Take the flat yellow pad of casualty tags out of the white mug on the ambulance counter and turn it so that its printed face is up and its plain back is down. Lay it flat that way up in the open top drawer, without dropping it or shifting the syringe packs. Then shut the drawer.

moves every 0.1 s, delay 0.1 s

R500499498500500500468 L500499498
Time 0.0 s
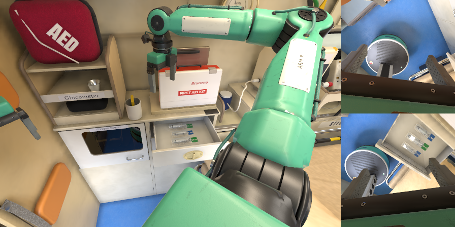C539 R495576389500600501559499581110e584525361 L402583313500600500558499581110e375549226

R493504505500495500500
R481513516500487501500
R471519523500482501500
R469521525501481501500
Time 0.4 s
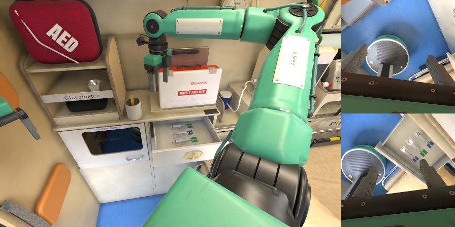C539 R490580394500600500548500588078e580523363 L402583313500600500558500581110e375549226

R469521525501480501500
R470520524501480502500
R470519524501480502500
R470519525501480502500 L501499499
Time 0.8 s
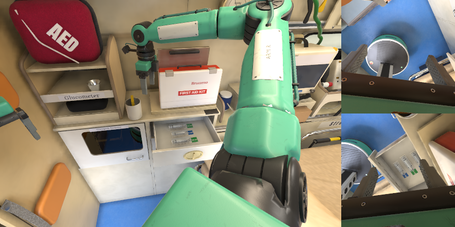C539 R477590404499600500521500598078e564520368 L402583313500600500558500581110e375549226

R469520525501480501500
R469520525501480501500
R469519525501480501500
R469519525501480502500
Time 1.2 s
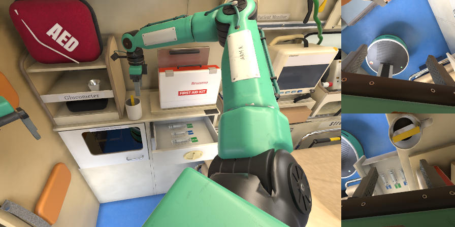C539 R464599415498600499492501600078e547522372 L402583313500600500558500581110e375549226

R477514518501485502500
R490506507 L501499498
hold
hold
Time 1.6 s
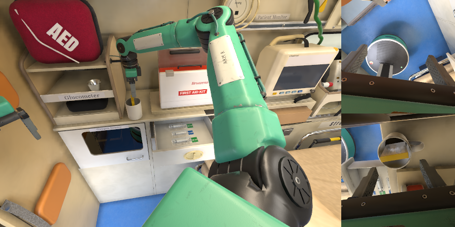C539 R456604422497600499475500597078e536526375 L402583313500600500558500581110e376549226

R501497499500500500500
hold
R499502498
R496514494
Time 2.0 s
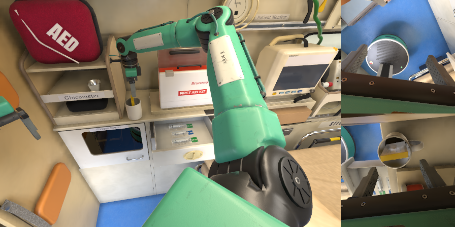C539 R456604422497600499475500597078e535526375 L402583313500600500558500581110e375549226

R495523491
R497522493
R499516496
R500508498
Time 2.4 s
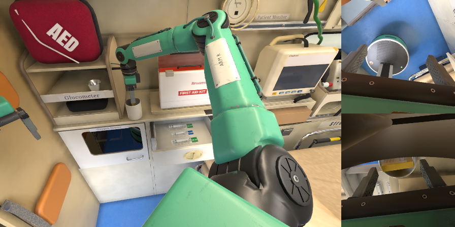C539 R454613420497600499475500597078e533529376 L402583313500600500558500581110e375549226

R500503499
hold
hold
R501498498500500500478
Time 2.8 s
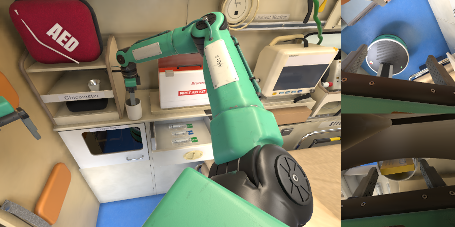C539 R454615420497600499475500597078e533530376 L402583313500600500558500581110e375549226

hold
hold
hold
R500499498
R500499498501500500496
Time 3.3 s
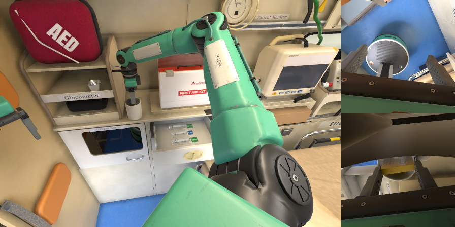C539 R454615420497600499475500597059e533530376 L402583313500600500558500581110e375549226

hold
R500499499500500500500
hold
hold
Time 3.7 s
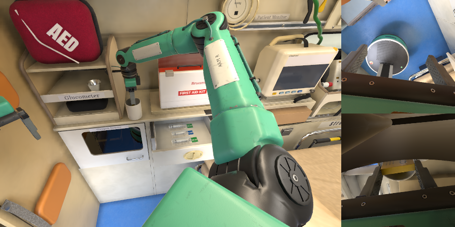C539 R454615420497600499475500597059e533530376 L402583313500600500558500581110e375549226

R501479498
R500459498
R500449498
R501451497
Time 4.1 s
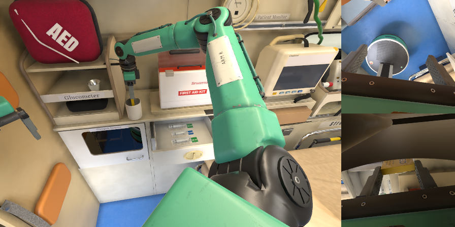C539 R454604420497600499475500597059e534527375 L402583313500600500558500581110e375549226

R504457496500503500500
R509466493501506501500
R517478488501509502500
R524488484501513502500
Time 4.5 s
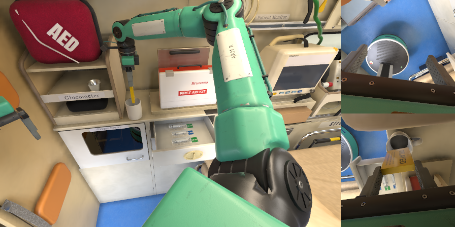C539 R457588418496600501481499598059e539520372 L402583313500600500558499581110e376549226

R529495481501516503500e535496494
R532500479502518503500e539499493
R532502479502518503500e541506494
R532503481501518503500
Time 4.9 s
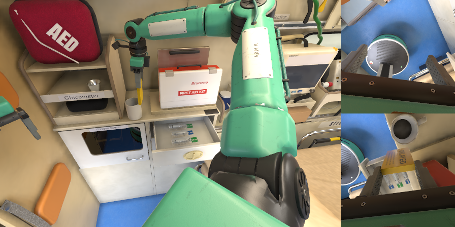C539 R469587411491600505505495600059e555519370 L402583313500600500558500581110e375549226

R532504484501518503500
R532505488502518502500
R533507491502518502500
R533508494502518503500
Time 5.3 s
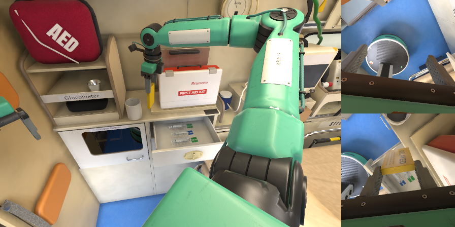C539 R482590405489599511532493595059e573526367 L402583313500600500558500581110e375549226

R533509499502518503500
R533510502502517502500
R527510503501514502500e519576501
R521509504501511502500e503596504
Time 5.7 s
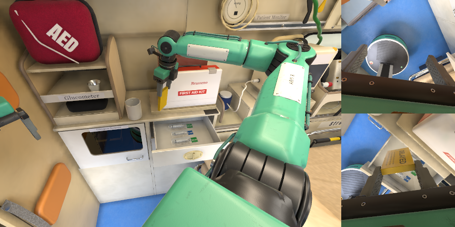C539 R496594406488598517555493583059e589545365 L402583313500600500558499581110e375549226

R519509505501510501500e494587500
R524510506502512501500
R530511508502516502500e504544487
R535514509502518502500e513529483 L501499497
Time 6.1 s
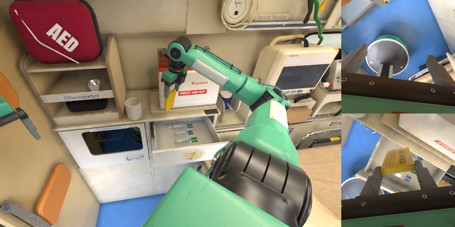C539 R505599409487597521569494572059e589582364 L402583313500600500558500581110e375549226

R537514511502518502500e517520481
R536514511503518502500e518514481
R536514511503518502500e515516481
R535514511502518502500e510521482
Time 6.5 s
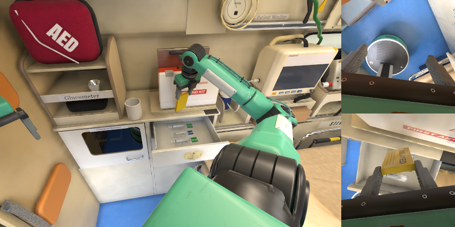C539 R519605414490596527587495550059e594594356 L402583313500600500558499581110e375549226

R534513511502518503500e508519483
R535514511503518503500e512512482
R535514511503518503500e513509482
R527510508502514502500
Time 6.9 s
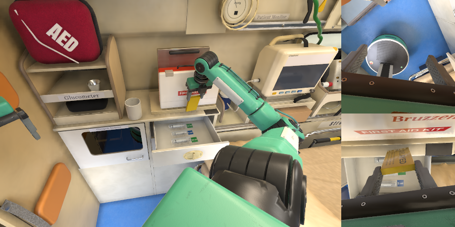C539 R534612419493594532597499525059e599602348 L402583313500600500558500581110e375549226

R513504503501507501500
hold
R500498498
hold
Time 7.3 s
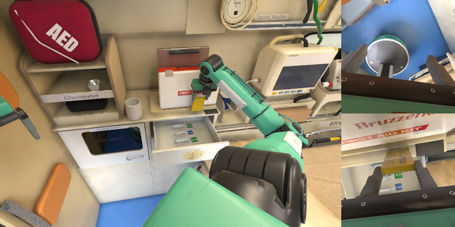C539 R539614421495594534599500515059e601605344 L402583313500600500558500581110e375549226

R501502497500501500500
R502508496499501500500
R502511490497501499500
R503511481494501499500e504500495
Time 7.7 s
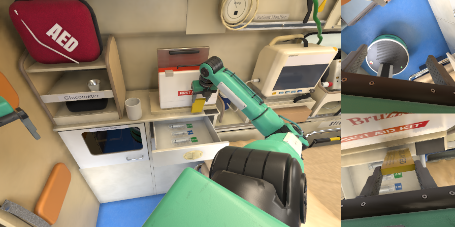C539 R540617420495594533599500515059e601605343 L402583313500600500558500581110e375549226

R504511475492500499500e509495493
R504516473490500499500e512490493
R504520475490500499500e512488494
R504523478490500499500e510490495
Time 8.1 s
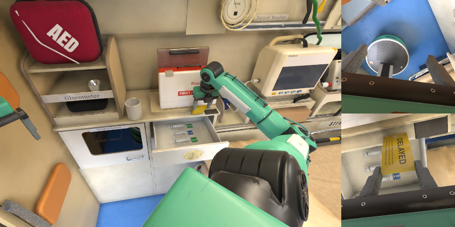C539 R541622411497597523599500514060e605605341 L402583313500600500558499581110e375549227

R503524481490500499500e508492496
R502524483490500499500e507488499
R502525485490500499500e505488501
R502526489491500499500e502493502
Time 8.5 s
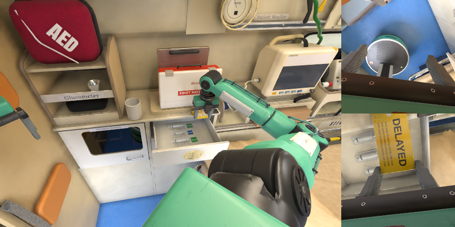C539 R542632404499600509599500514060e609600338 L402583313500600500558500581110e375549227

R503520486493500499500
R505510477496501499500
R508506473498502500500
R512511476
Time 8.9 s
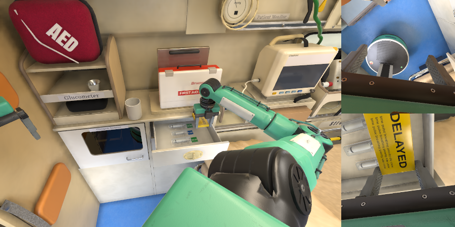C539 R544640396500600501599500513060e611600335 L402583313500600500558500581110e375549226

R515520484499501500500
R517528491500502500500
R514524496
R507512498
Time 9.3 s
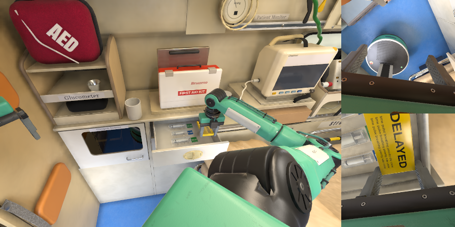C539 R550650391500600500599500511059e614606326 L401583313500600500558500581110e375549226

R502501499500500500500
R500498499
hold
hold
hold
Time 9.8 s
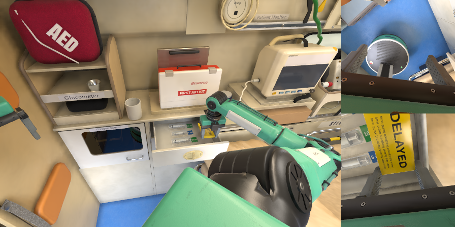C539 R551651391500600500599500511059e615607324 L402583313500600500558500581110e375549227

R500497498
hold
hold
hold
R501510500
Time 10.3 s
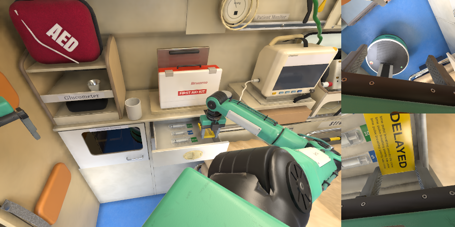C539 R551651391500600500599500511059e615606324 L402583313500600500558500581110e375549227

R502522501501499500500
R503528501e499502499
R502528500
R501525499
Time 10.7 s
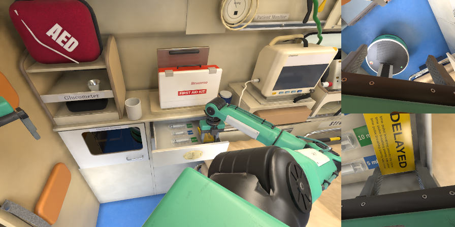C539 R552661392500600500599500511059e615608323 L402583313500600500558500581110e375549227

R500522498
R500517499
R500511499
R500505499
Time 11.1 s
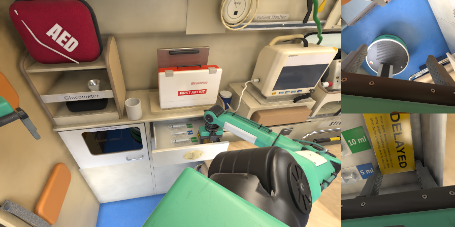C539 R552670392500600501599500512059e614610322 L402583313500600500558500581110e375549227

hold
hold
R501500498499500500510
R501500498499500500505
hold
